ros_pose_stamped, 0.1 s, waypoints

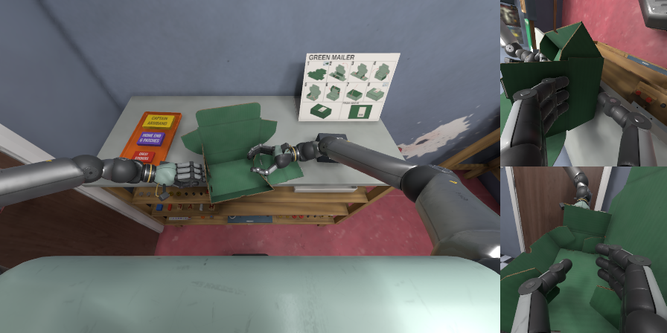R 507 -10 905, -20 98 -7, 94 21 27, 36, tips 0 -27 145, 23 26 146, 0 27 146, -23 29 146. L 441 197 890, 18 -80 -57, -13 56 -82, 45, tips 0 31 145, 23 -31 147, 0 -31 147, -23 -31 147. Base. Head 0 57. Camera 124 1 1467, 54 0 -84, 0 -100 0
right_pose: {position: {x: 0.5065, y: -0.0100, z: 0.9045}, orientation: {x: -0.382, y: -0.622, z: -0.500, w: 0.466}}
right_gripper: {position: 0.0361}
right_thumb: {thumb_x: 0.0000, thumb_y: -0.0272, thumb_z: 0.1446}
right_index: {index_x: 0.0230, index_y: 0.0262, index_z: 0.1459}
right_middle: {middle_x: 0.0000, middle_y: 0.0267, middle_z: 0.1460}
right_ring: {ring_x: -0.0230, ring_y: 0.0293, ring_z: 0.1465}
left_pose: {position: {x: 0.4408, y: 0.1968, z: 0.8896}, orientation: {x: -0.102, y: 0.881, z: -0.460, w: 0.050}}
left_gripper: {position: 0.0447}
left_thumb: {thumb_x: 0.0000, thumb_y: 0.0313, thumb_z: 0.1447}
left_index: {index_x: 0.0230, index_y: -0.0313, index_z: 0.1470}
left_middle: {middle_x: 0.0000, middle_y: -0.0312, middle_z: 0.1470}
left_ring: {ring_x: -0.0230, ring_y: -0.0312, ring_z: 0.1469}
base: {forward: 0.0000, left: 0.0000, turn_left: 0.000}
head: {pan: 0.000, tilt: 0.994}

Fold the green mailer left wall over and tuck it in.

right_pose: {position: {x: 0.5047, y: -0.0098, z: 0.9012}, orientation: {x: -0.383, y: -0.619, z: -0.499, w: 0.471}}
right_gripper: {position: 0.0369}
right_thumb: {thumb_x: 0.0000, thumb_y: -0.0268, thumb_z: 0.1447}
right_index: {index_x: 0.0230, index_y: 0.0264, index_z: 0.1459}
right_middle: {middle_x: 0.0000, middle_y: 0.0259, middle_z: 0.1459}
right_ring: {ring_x: -0.0230, ring_y: 0.0266, ring_z: 0.1463}
left_pose: {position: {x: 0.4410, y: 0.1976, z: 0.8902}, orientation: {x: -0.102, y: 0.881, z: -0.459, w: 0.050}}
left_gripper: {position: 0.0499}
left_thumb: {thumb_x: 0.0000, thumb_y: 0.0322, thumb_z: 0.1448}
left_index: {index_x: 0.0230, index_y: -0.0358, index_z: 0.1474}
left_middle: {middle_x: 0.0000, middle_y: -0.0358, middle_z: 0.1474}
left_ring: {ring_x: -0.0230, ring_y: -0.0353, ring_z: 0.1473}
base: {forward: 0.0000, left: 0.0003, turn_left: 0.000}
head: {pan: 0.003, tilt: 0.993}
